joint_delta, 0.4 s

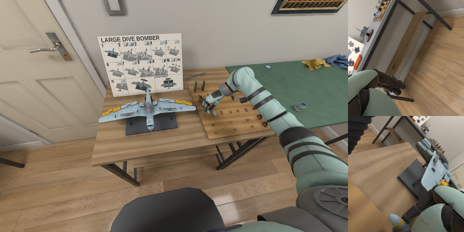R joints 41 51 -19 85 130 -106 -34, 498 -260 872, -1 8 -100, -1 100 8, 0, tips 12 29 104, 14 46 106, 5 37 55. L joints -67 67 50 138 81 -109 129, 147 555 904, -21 -1 -98, -15 -99 5, 81, tips 13 10 103, 18 -89 104, 3 -90 105. Torso joints 223. Base. Camera 148 -14 1338, 58 -13 -80, -18 -98 3

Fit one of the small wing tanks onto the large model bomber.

R525521492528526496543500t502510497i502490496m500500499 L500500500500500500499500
